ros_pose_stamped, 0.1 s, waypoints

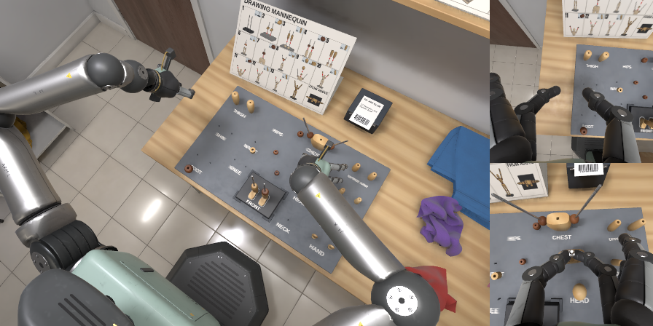R 652 -119 134, 58 3 -81, 4 -100 -1, 0, tips 0 -9 144, 23 78 144, 0 8 146, -23 87 141. L 594 341 264, 50 0 -87, -1 -100 0, 34, tips 0 27 145, 23 -102 129, 0 -25 147, -23 -103 129. Base. Camera 304 -163 1049, 22 25 -94, 55 -83 -9
right_pose: {position: {x: 0.6521, y: -0.1194, z: 0.1338}, orientation: {x: -0.952, y: -0.017, z: -0.305, w: 0.010}}
right_gripper: {position: 0.0000}
right_thumb: {thumb_x: 0.0000, thumb_y: -0.0092, thumb_z: 0.1445}
right_index: {index_x: 0.0230, index_y: 0.0785, index_z: 0.1444}
right_middle: {middle_x: 0.0000, middle_y: 0.0085, middle_z: 0.1461}
right_ring: {ring_x: -0.0230, ring_y: 0.0874, ring_z: 0.1410}
left_pose: {position: {x: 0.5944, y: 0.3414, z: 0.2638}, orientation: {x: -0.967, y: 0.004, z: -0.256, w: 0.000}}
left_gripper: {position: 0.0341}
left_thumb: {thumb_x: 0.0000, thumb_y: 0.0269, thumb_z: 0.1451}
left_index: {index_x: 0.0230, index_y: -0.1023, index_z: 0.1294}
left_middle: {middle_x: 0.0000, middle_y: -0.0249, middle_z: 0.1470}
left_ring: {ring_x: -0.0230, ring_y: -0.1026, ring_z: 0.1293}
base: {forward: 0.0000, left: 0.0000, turn_left: 0.000}

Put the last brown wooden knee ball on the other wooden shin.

right_pose: {position: {x: 0.6693, y: -0.1460, z: 0.1238}, orientation: {x: -0.954, y: -0.019, z: -0.301, w: 0.007}}
right_thumb: {thumb_x: 0.0000, thumb_y: 0.0052, thumb_z: 0.1367}
right_index: {index_x: 0.0230, index_y: 0.0777, index_z: 0.1446}
right_middle: {middle_x: 0.0000, middle_y: -0.0143, middle_z: 0.1331}
right_ring: {ring_x: -0.0230, ring_y: 0.0872, ring_z: 0.1411}
left_pose: {position: {x: 0.5947, y: 0.3411, z: 0.2638}, orientation: {x: -0.967, y: 0.004, z: -0.256, w: 0.001}}
left_gripper: {position: 0.0335}
left_thumb: {thumb_x: 0.0000, thumb_y: 0.0270, thumb_z: 0.1451}
left_index: {index_x: 0.0230, index_y: -0.1030, index_z: 0.1295}
left_middle: {middle_x: 0.0000, middle_y: -0.0250, middle_z: 0.1470}
left_ring: {ring_x: -0.0230, ring_y: -0.1024, ring_z: 0.1296}
base: {forward: 0.0000, left: 0.0001, turn_left: 0.000}
